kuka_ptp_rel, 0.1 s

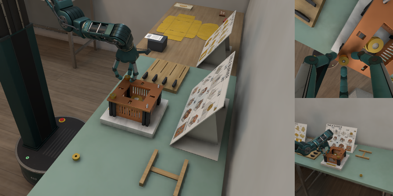R joints 15 39 60 40 -108 83, 567 -61 141, 0 0 -100, 3 -100 0, 42, tips 0 -29 153, 26 15 152, -25 14 152. Torso joints 811. Base. Camera 933 -936 768, -23 75 -62, 94 33 5

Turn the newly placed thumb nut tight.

PTP_REL {A1 -0.02, A2 -0.03, A3 0.07, A4 0.00, A5 -0.01, A6 0.04}
GRIP(37.1)
SET_thumb({thumb_x 0.0, thumb_y 2.5, thumb_z 0.0})
SET_index({index_x -2.7, index_y -1.6, index_z 0.0})
SET_middle({middle_x 2.5, middle_y -1.0, middle_z 0.0})
